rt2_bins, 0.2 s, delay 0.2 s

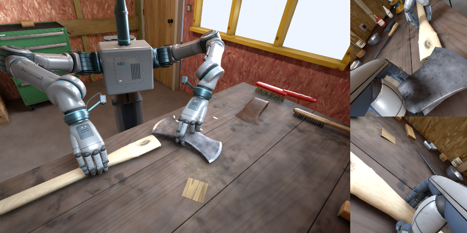R 646 -191 992, 0 0 -100, 96 28 0, 37, tips 15 21 122, 21 74 123, 4 73 123, -12 71 120, -28 71 108. L 622 101 1007, -1 -1 -100, -62 79 0, 65, tips 15 -10 122, 23 -92 122, 6 -89 123, -8 -29 65, -17 -31 57. Camera 1084 -144 1437, -76 33 -57, 37 93 4

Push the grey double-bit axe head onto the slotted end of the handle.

0 128 128 128 128 128 128 194 128 128 128 128 128 128 128 128 128 128 128 128 128 128 128 115 122 128 127 127 102 118 128 128 128 128 128 128 128 128 128 128 128 128 128 128 128
